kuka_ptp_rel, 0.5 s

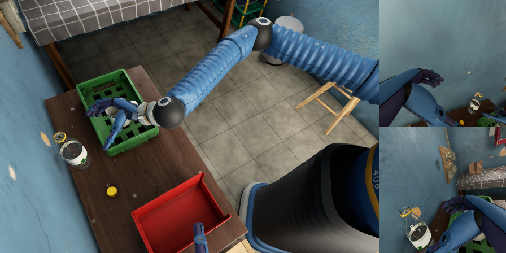R joints 94 23 -85 92 -155 71 -34, 948 70 964, 61 58 -54, 69 -73 0, 116, tips 15 -24 140, 23 107 143, 6 107 142, -11 108 137. L joints 73 61 -23 127 56 -91 107, 665 337 1216, 58 -57 -58, -72 -70 -3, 116, tips 15 27 139, 23 -111 142, 6 -111 142, -11 -111 137. Torso joints 242. Camera 651 333 1595, 5 -49 -87, -97 -24 8

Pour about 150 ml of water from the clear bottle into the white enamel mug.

R: PTP_REL {A1 -0.13, A2 -0.43, A3 -0.09, A4 -0.75, A5 -0.15, A6 -0.36, A7 -0.01}
R: GRIP(115.2)
